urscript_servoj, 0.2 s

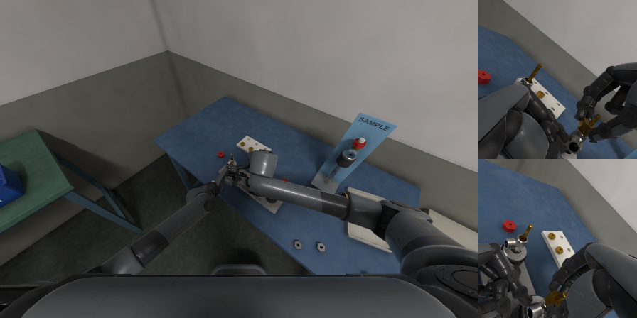R joints 32 41 -64 116 10 -80 79, 513 -57 125, 0 1 -100, 100 -4 0, 18, tips 16 30 123, 25 63 125, 6 65 124, -13 42 57. L joints 2 29 -43 101 58 -5 45, 504 -21 85, 9 -96 -25, -100 -9 0, 0, tips 23 -44 81, 23 -47 124, 6 -44 75, -13 -40 67. Torso joints 798. Base. Head 0 52. Camera 125 1 696, 62 0 -79, 0 -100 0
servoj([0.5577, 0.7160, -1.1103, 2.0253, 0.1718, -1.3959, 1.3721]) # right
rq_move(208) # right
set_thumb([0.016, 0.030, 0.123]) # right
set_index([0.025, 0.063, 0.125]) # right
set_middle([0.006, 0.065, 0.124]) # right
set_ring([-0.013, 0.042, 0.057]) # right
servoj([0.0371, 0.4994, -0.7532, 1.7567, 1.0131, -0.0887, 0.7793]) # left
rq_move(255) # left
set_thumb([0.023, -0.044, 0.081]) # left
set_index([0.023, -0.047, 0.124]) # left
set_middle([0.006, -0.044, 0.075]) # left
set_ring([-0.013, -0.040, 0.067]) # left
set_torso([0.798])
set_base([0.000, 0.000, 0.0000])
set_head([-0.0005, 0.9066])

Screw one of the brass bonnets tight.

servoj([0.5620, 0.7020, -1.1140, 2.0177, 0.1571, -1.4229, 1.3872]) # right
rq_move(248) # right
set_thumb([0.020, 0.054, 0.115]) # right
set_index([0.024, 0.050, 0.121]) # right
set_middle([0.006, 0.053, 0.119]) # right
servoj([0.0361, 0.4971, -0.7527, 1.7566, 1.0112, -0.0895, 0.7786]) # left
set_thumb([0.023, -0.044, 0.080]) # left
set_index([0.023, -0.048, 0.124]) # left
set_base([0.000, 0.000, 0.0002])
